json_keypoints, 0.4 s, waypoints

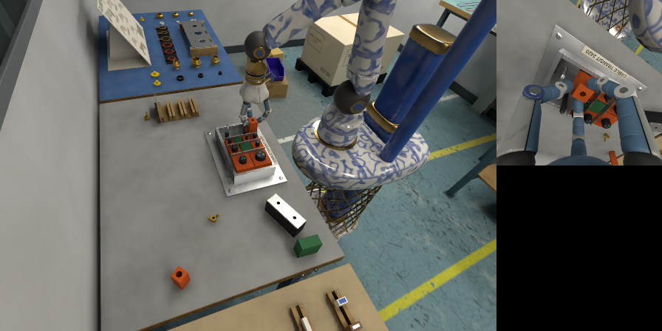R 369 -83 118, -2 -1 -100, -3 100 -1, 27, tips 0 -19 145, 20 10 146, -21 10 146. Base. Camera 653 561 705, -26 -59 -77, -94 33 7
{"arm": {"points": [371.5, -82.0, 237.5, 369.4, -107.1, 117.8, 368.3, -59.8, 117.3], "thumb": [0.0, -18.7, 145.1], "index": [20.3, 10.3, 145.9], "middle": [-21.3, 10.1, 146.1]}, "base": [0.0, 0.0, 0.000]}

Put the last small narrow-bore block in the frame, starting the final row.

{"arm": {"points": [370.8, -81.0, 214.4, 368.6, -97.8, 94.7, 367.8, -67.2, 94.3], "thumb": [0.0, -16.4, 144.6], "index": [13.6, 8.1, 143.5], "middle": [-13.7, 8.0, 143.5]}, "base": [0.1, 0.1, 0.000]}
